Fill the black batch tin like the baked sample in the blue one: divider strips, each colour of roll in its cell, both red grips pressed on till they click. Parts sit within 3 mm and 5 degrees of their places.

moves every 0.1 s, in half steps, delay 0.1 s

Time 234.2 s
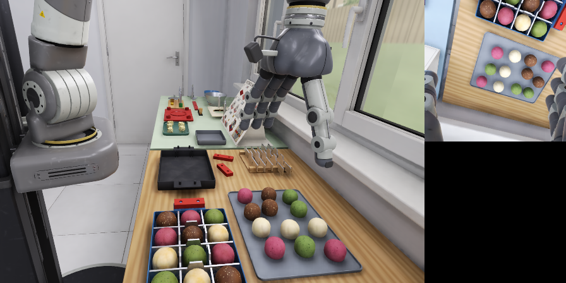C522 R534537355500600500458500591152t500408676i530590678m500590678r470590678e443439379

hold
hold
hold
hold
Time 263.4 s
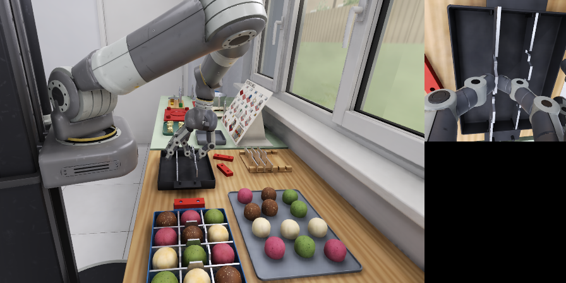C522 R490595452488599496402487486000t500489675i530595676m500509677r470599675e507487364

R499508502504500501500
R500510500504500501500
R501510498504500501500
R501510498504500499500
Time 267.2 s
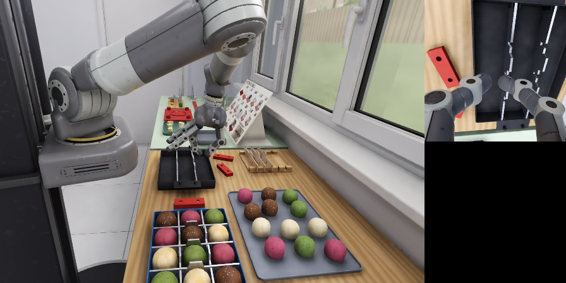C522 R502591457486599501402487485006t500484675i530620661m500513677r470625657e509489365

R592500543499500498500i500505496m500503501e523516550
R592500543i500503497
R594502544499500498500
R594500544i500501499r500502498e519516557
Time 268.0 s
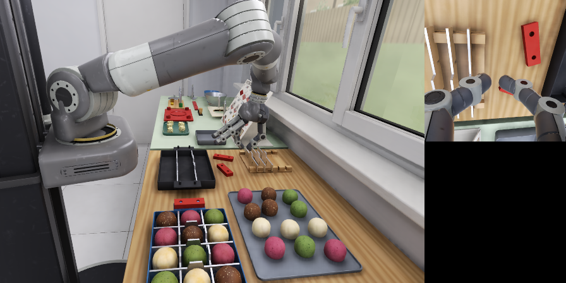C522 R540591475486599499402486485009t500482675i530622659m500515678r470623659e517496387

R586504541e510528567
R568512532i500504496
R544520521
R521516508
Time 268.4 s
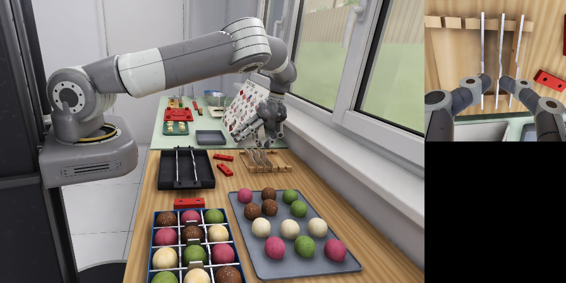C522 R558592484487599498402486485009t500482675i530622659m500515678r470623659e519502402

hold
hold
hold
R499516502
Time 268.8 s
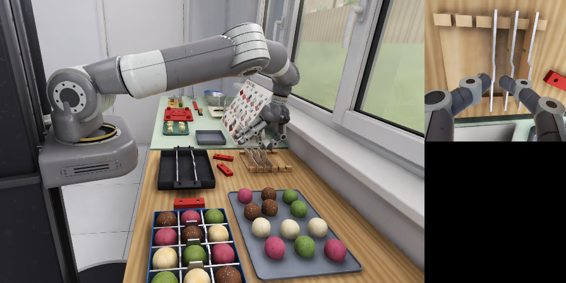C522 R561594485488599498402487485009t500482675i530622659m500515678r470623659e519504404

R499532502498500499500
R500532500
R500520500501500498500
R501510498
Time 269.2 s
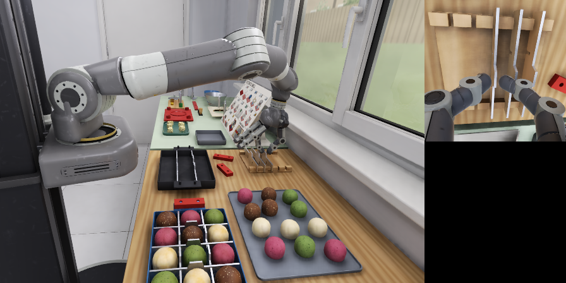C522 R561599485488599497402488485009t500482675i530622659m500515678r470623659e520506405

hold
hold
Rt500503500i500503498m500496500r500502498
Rt500504500
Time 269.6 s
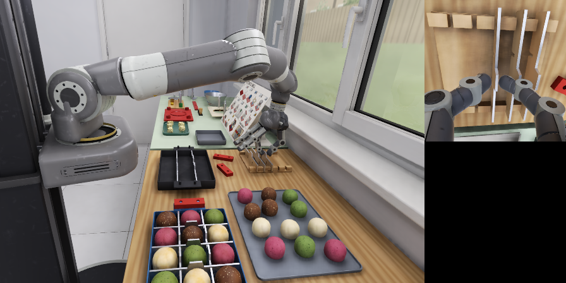C522 R561601485489599498402488485009t500482675i530622659m500515678r470623659e520507404

Rm500495500
Rt500504500m500495500
Rt500504500m500495500
Rt500504498i500499501m500492496r500502498
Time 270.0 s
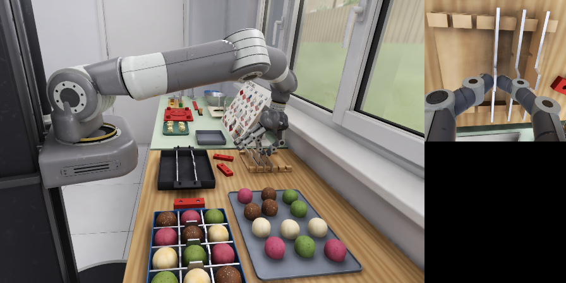C522 R561601485489599498402488485001t500486676i530624657m500511679r470622659e520507404

Rt500515493i500494505m500476487r500499501
Rt500525486i500493506m500462475r500496504
Rt500528484i500492506m500459472r500493506
Rt500528484i500492506m500459472r500491507
Rt500527485i500492506r500492506
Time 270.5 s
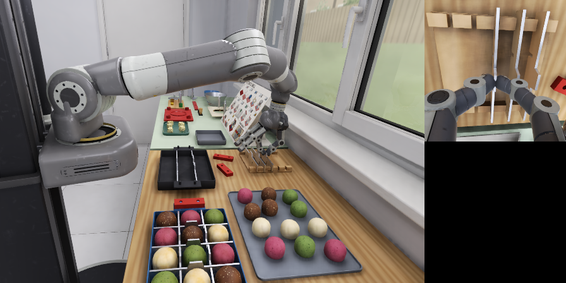C522 R561601485489599498402488485000t500488675i530618662m500509677r470618663e520507404

Ri500492505r500494504
Ri500492505r500496503
R500496500i500492505r500496502
R500476500i500492505r500496503
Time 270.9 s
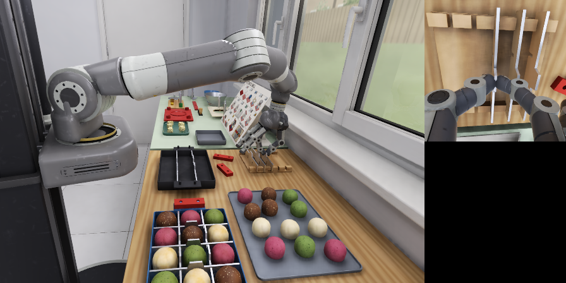C522 R561601485489599498402488485000t500489674i530608669m500509677r470609669e520507404

R498452499i500492505r500498501e495478496
R494436500500504500500i500493504r500497502e491470493
R486436498500508500500r500500499e490464491
R466454494498518501500e490466478
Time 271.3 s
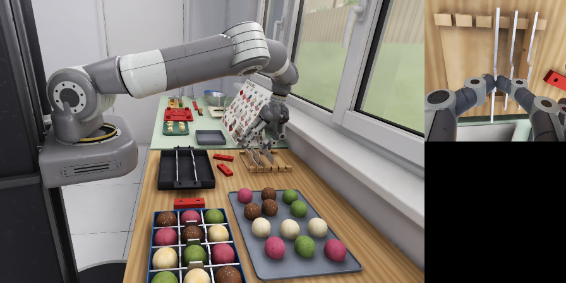C522 R560590485489599498401489487000t500489674i530598675m500509677r470603674e518500402

R446476491498530501500
R438492491500534500500
R434498491500536500500
R434500489499536502500e494488463
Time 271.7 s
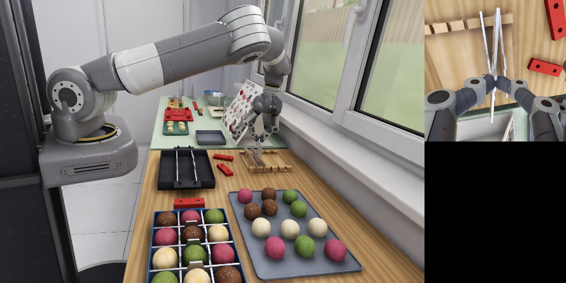C522 R550585484489599500401489506000t500489674i530597676m500509677r470602674e517496396

R434500489499536504500e495492465
R434500489499536504500e494490469
R434498489499536502500e492488471
R434498489499536502500e492488471
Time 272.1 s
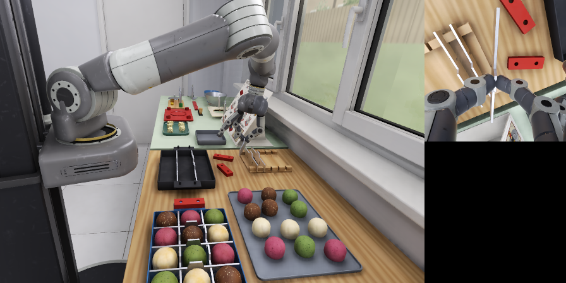C522 R536586482488599502406488533000t500489674i530597676m500509677r470602674e515492389

R434500489499534502500e491488474
R436500492499534502500e492490477
R434500491499536502500e492490477
R434498489499536502500e492488479
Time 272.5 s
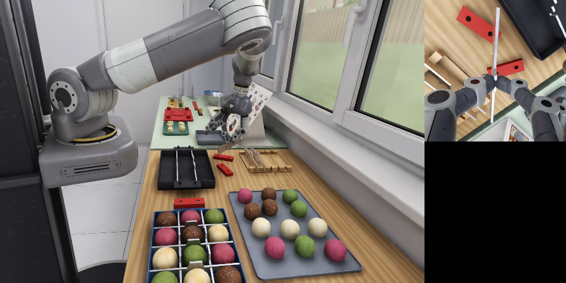C522 R521586479489599505419489557000t500489674i530597676m500509677r470602674e513490382

R435498487499536504500e491490481
R436498490499536504500e490490483
R436500490499536502500e492490485
R434500491499536502500e493490488
